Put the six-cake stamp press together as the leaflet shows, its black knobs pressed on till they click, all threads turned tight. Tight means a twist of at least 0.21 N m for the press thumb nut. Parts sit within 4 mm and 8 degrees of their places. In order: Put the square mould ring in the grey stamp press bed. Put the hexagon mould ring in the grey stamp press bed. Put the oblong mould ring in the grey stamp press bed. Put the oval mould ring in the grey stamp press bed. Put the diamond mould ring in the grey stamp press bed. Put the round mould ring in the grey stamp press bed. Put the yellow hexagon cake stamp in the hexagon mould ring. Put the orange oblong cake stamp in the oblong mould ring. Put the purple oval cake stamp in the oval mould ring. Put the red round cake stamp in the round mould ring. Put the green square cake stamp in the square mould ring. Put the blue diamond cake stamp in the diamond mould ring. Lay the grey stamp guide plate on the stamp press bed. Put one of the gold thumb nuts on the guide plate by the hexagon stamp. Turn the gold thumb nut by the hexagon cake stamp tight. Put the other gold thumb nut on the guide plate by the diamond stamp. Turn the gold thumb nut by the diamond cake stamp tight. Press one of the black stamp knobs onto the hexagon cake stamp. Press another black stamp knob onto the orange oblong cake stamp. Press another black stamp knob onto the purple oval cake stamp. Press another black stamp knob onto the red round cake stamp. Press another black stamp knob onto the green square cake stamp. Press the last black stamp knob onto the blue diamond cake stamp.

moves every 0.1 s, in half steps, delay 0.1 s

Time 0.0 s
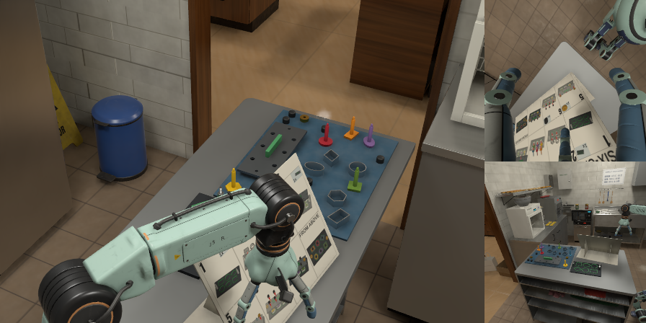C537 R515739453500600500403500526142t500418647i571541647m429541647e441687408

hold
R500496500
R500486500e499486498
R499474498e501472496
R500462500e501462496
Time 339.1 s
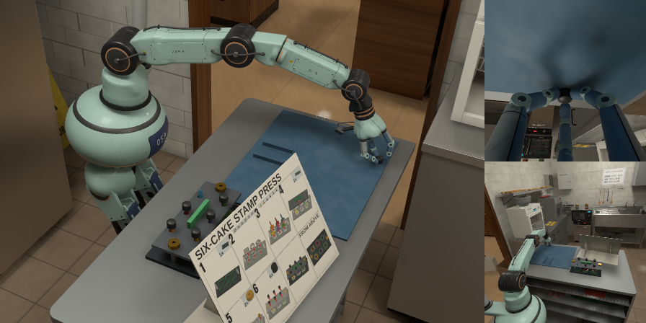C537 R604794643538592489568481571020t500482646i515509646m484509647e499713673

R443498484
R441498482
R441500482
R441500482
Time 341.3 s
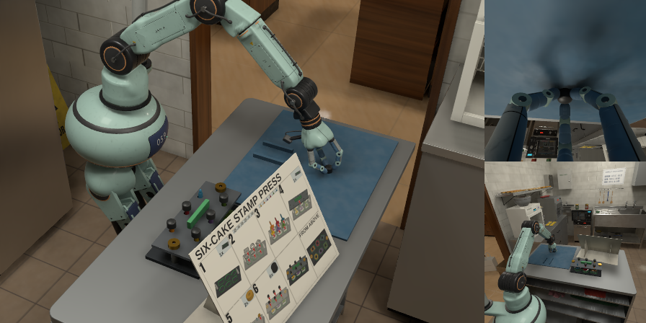C537 R566795631538592489568481571020t500481646i515509646m484509646e481682667

R501498502501500502500t500495500i504502500m496502500
R503500501504500511500
R504502499507500519500t500498500i504502500m497502500
R505502496509500525500t500499500
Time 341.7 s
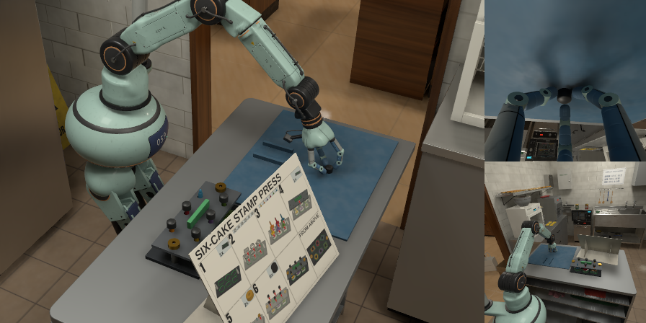C537 R566795631532594491569483571029t500477646i519511646m480511646e483685666

R505502496507500525500t500499501
R503502497507500525500
R503502497509500525500t500499501i501500501
R505502496509500526500
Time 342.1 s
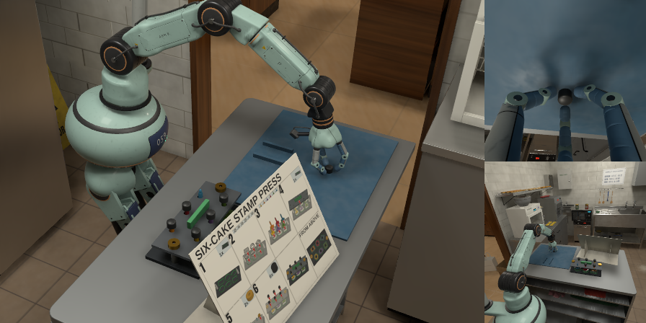C537 R566795631514599496571493570032t500476646i521512646m479512646e488694665

R503502497506500523500
R501502497503500514500
hold
hold
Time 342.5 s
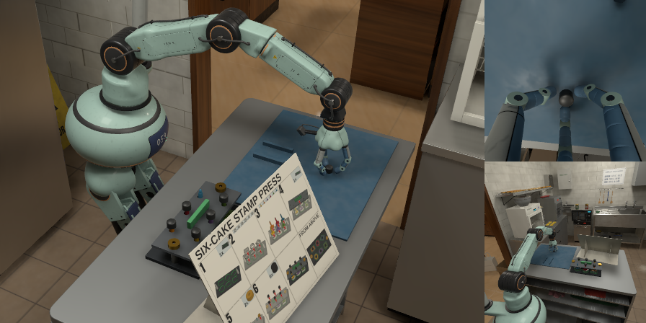C537 R567795630500600500571500570033t500476647i522512647m479512646e492703663

hold
Rt500499500
Rm499501500
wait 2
R503502501501500502500
R503502503
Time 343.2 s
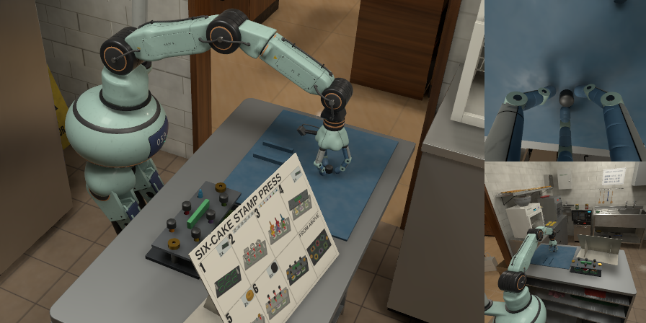C537 R567795630500600500571500570034t500475647i522512647m478513646e492702663

hold
Ri500501500
hold
R500502500
hold
Ri501502500
Rt500505500i496498500m504498500
hold
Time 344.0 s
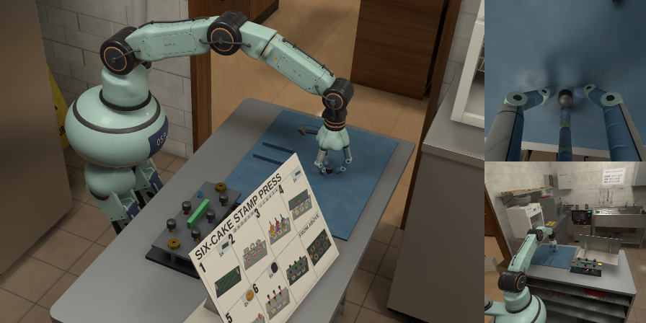C537 R567796630500600500571500570034t500475647i521512646m478513646e492704663

Rt500505500
Rt500504500i496498500m504498500
Rt500501500i499500500m500499500
Rt500504498i495497498m505497498
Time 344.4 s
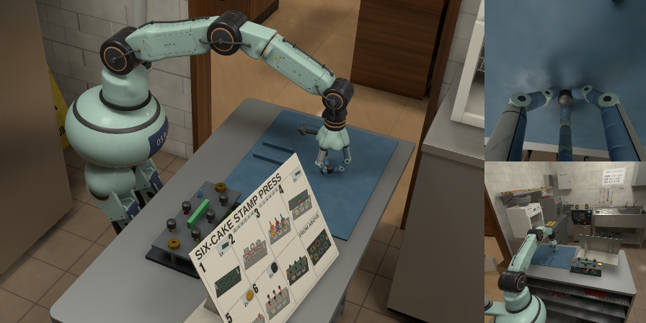C537 R567796630500600500571500570023t500481647i517510646m482510646e492704663

Rt500506498i493496497m507496497
Rt500506498
hold
Rm505497498
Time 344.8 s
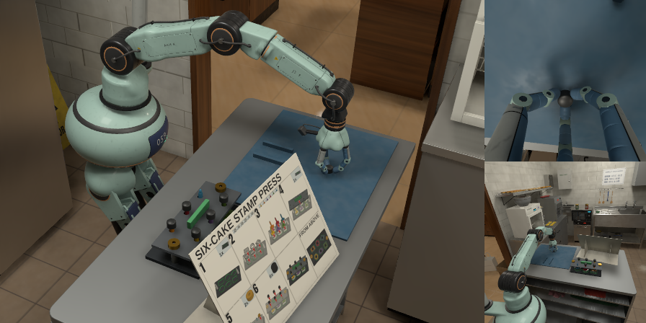C537 R567796630500600500571500570020t500483646i515509646m484509646e492704663

hold
hold
R497482499
R492466496
R472458486
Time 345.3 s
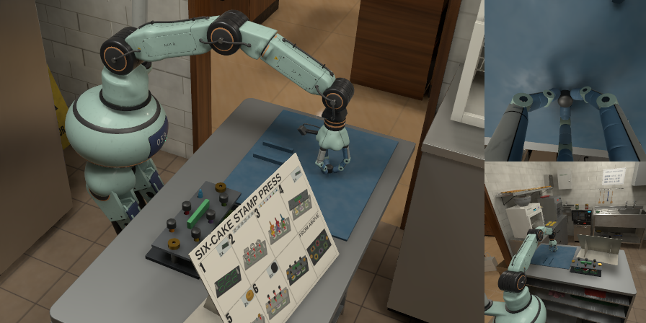C537 R567793630500600500571500570020t500483646i515509646m484509646e491701664

R448460474
R428462464
R418464461
R413466458
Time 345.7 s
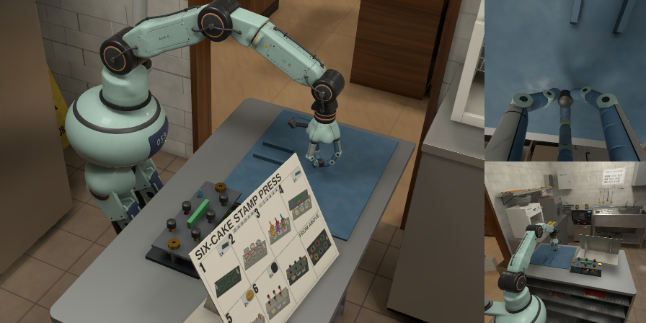C537 R554785624500600500571500570020t500483646i515509646m484509646e482687661

R413470456
R413472456
R411474457
R410476455
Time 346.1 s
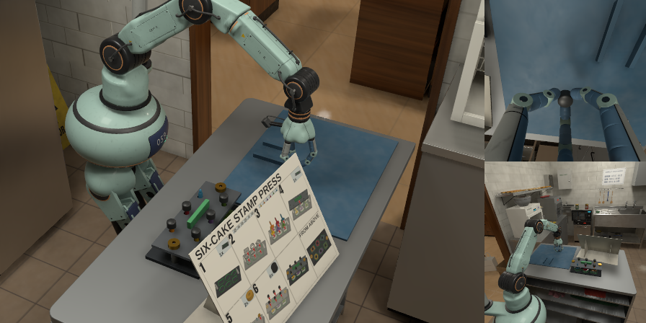C537 R538779615500600500571500570020t500483646i515509646m484509646e473678660

R410478455
R410478455
R410478455500500500500
R408480456
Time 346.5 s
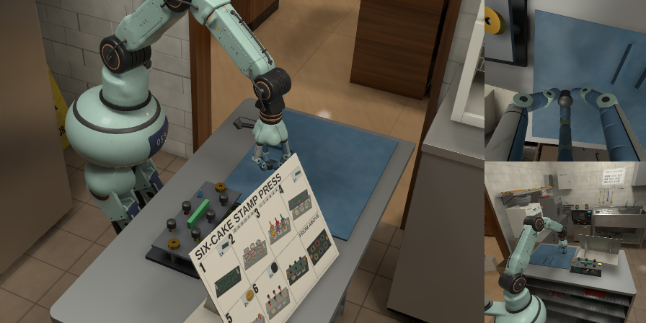C537 R516773604501600500571499570020t500483646i515509646m484509646e459668657

R408482456
R410484455
R413484456
R411488457
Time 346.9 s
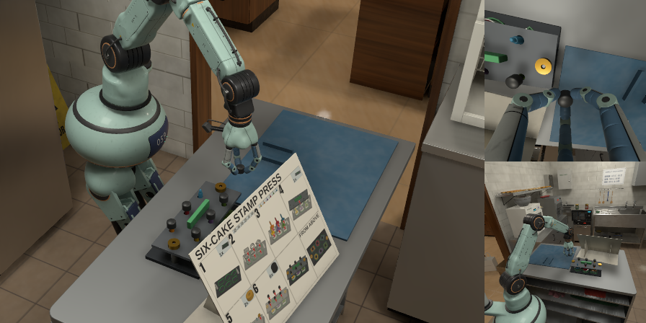C537 R496769594501600500571499570020t500483646i515509646m484509646e450663655

R415490458
R428496464
R441500472
R459506480
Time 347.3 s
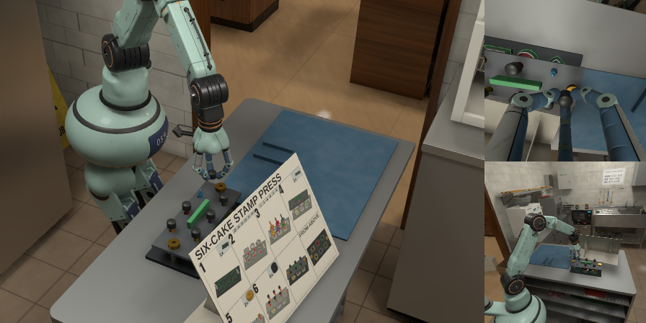C537 R481768586501600500571499570020t500483646i515509646m484509646e444662653

R476510487
R487508494
hold
hold
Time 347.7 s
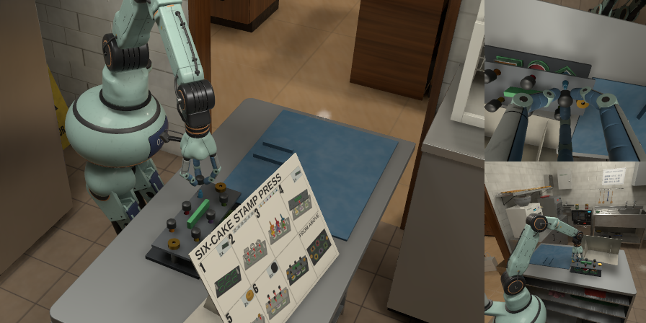C537 R474769583501600500571499570020t500483646i515509646m484509646e442662651

hold
hold
R502510499
R503520501499500503500
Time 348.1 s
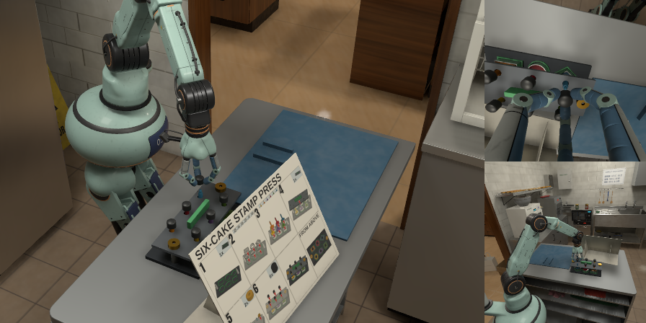C537 R474769583501600500571499570020t500483646i515509646m484509646e442662651

R503524501
R502524499
R500524500
R500520500
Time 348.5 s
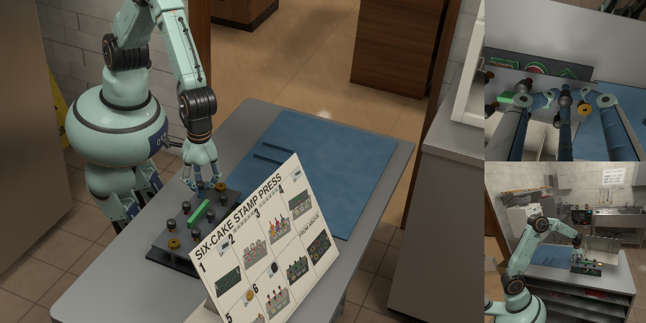C537 R474775583499600500571500570020t500483646i515509646m484509646e444664649

R500510500
R500504500
hold
hold
Rt500506497i493495496m507494496
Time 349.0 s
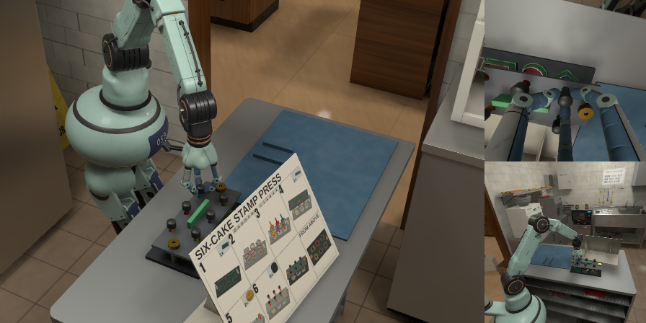C537 R474777583500600500571501570020t500483646i515509646m484509646e444665648

Rt500512494i485491492m515490492
Rt500518490i478487486m522487486
hold
Rt500517491
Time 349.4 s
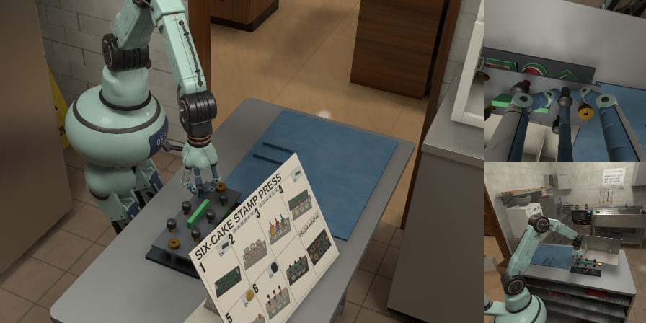C537 R474777583500600500571501570017t500484645i514509645m485508645e444665648

R500504500i480487487
R500508500
R500510500
R500510500
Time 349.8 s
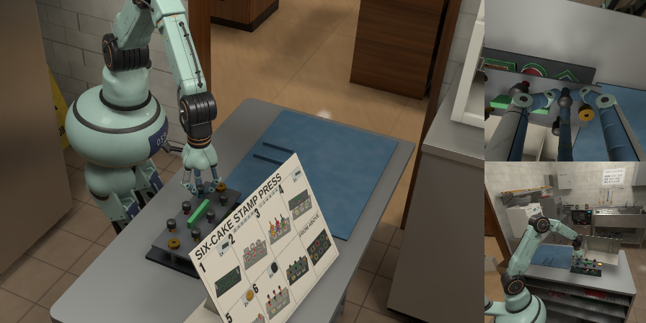C537 R474778583500600500571501570017t500484645i514509645m485508645e444665648

R500514500
R500518500
R500520500
R500524500
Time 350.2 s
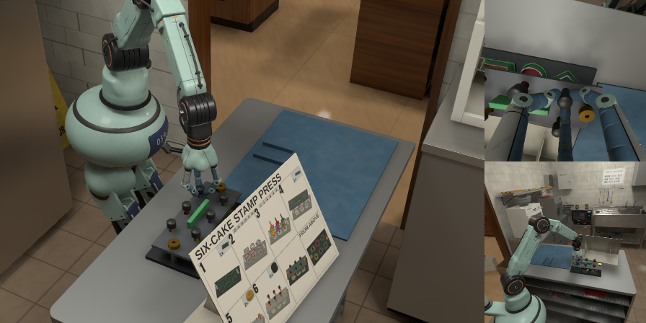C537 R475779583500600499571501570016t500484645i513509645m486508644e445666648

R499500498500500500500
R500500500
hold
hold
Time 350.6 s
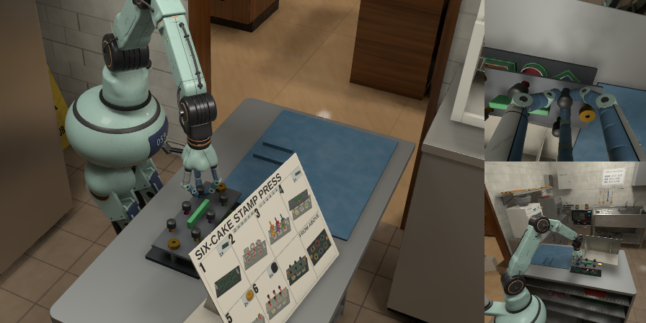C537 R475778583500600499571501570016t500484645i513509645m486508645e444665648

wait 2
Rt500512494i485491491m515491492
R498500501t500504498i495497498m505497498
Rt500499500i501501500m499501500
R500496500t500497500i503502500m497502500
R501482502t500495500i505503500m496503500
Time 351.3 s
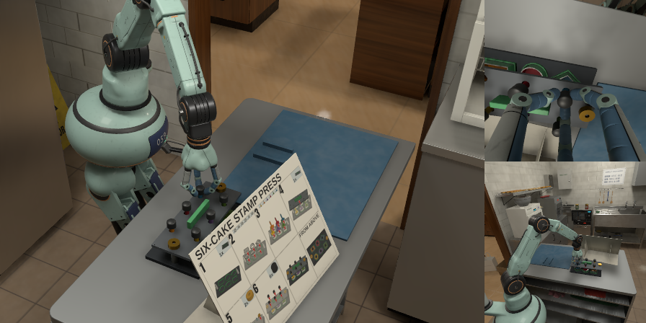C537 R474778583500600499571501570021t500481646i515510645m484510645e444665648

R500466500t500485500i514507500m487507500
R496446501t500486501i512506501m488507501
R492436501500502500500t500490501m492505501
R484436501500512500500m497502501
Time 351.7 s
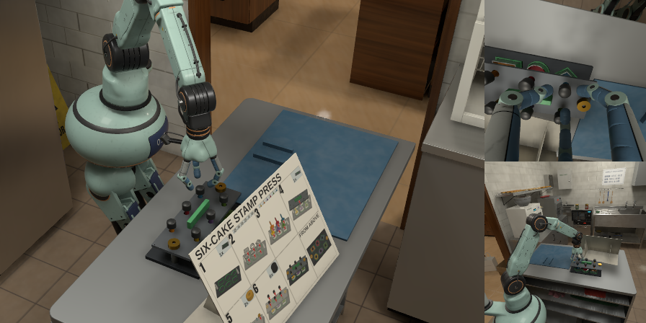C537 R474769583500600499572501570046t500468646i526515646m473516646e443663651

R478444503503522501500
R472452505503528501500
R468456505500532500500
R464462506500532500500
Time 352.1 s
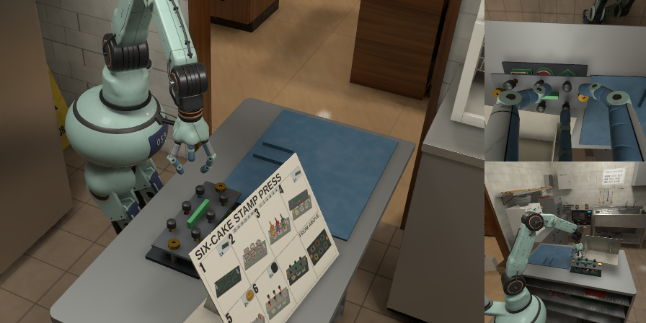C537 R468756584500600499584501554050t500467647i528516646m472517646e437657657

R458464506502534499500
R458468506502534499500
R458468506500532500500
R458468506500530500500
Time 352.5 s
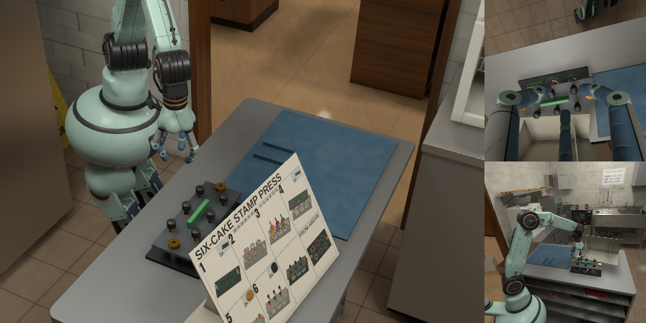C537 R459749585500600500595500531050t500467647i528516646m472517646e433654662

R460472506502528499500
R468476505503518501500
R478484503501508502500
R488492502
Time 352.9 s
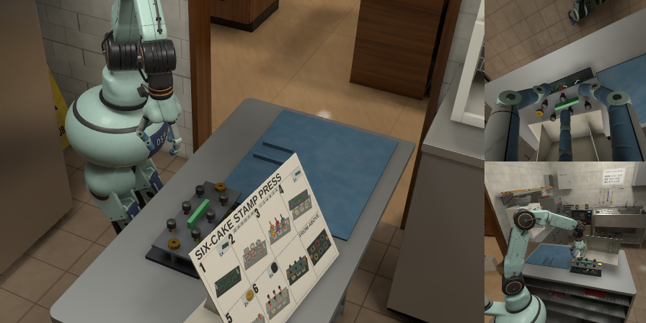C537 R452743586500600500599500517050t500467647i528516646m472517646e430652665

hold
hold
R502500499
hold
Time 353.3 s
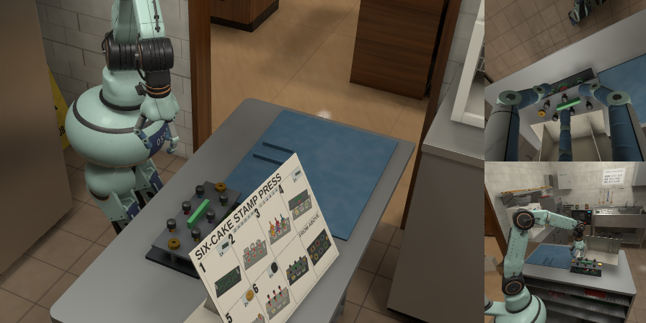C537 R451743586500600500599500517050t500467647i528516646m472517646e429651665

hold
hold
hold
hold
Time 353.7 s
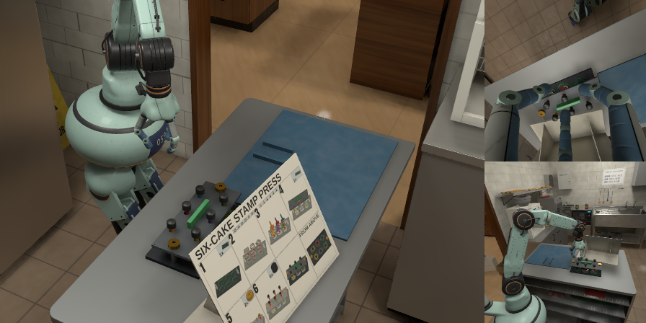C537 R451743586500600500599500517050t500467647i528516646m472517646e429651665

hold
hold
hold
hold
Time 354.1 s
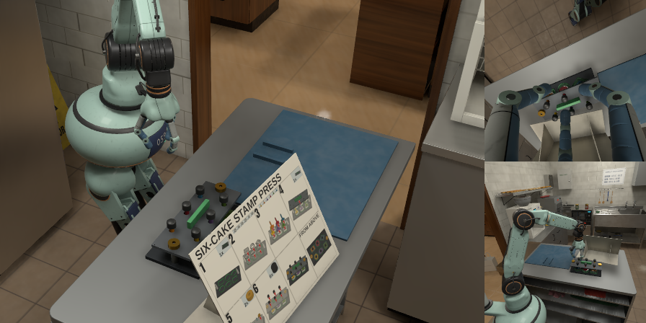C537 R451743586500600500599500517050t500467647i528516646m472517646e429651665

done
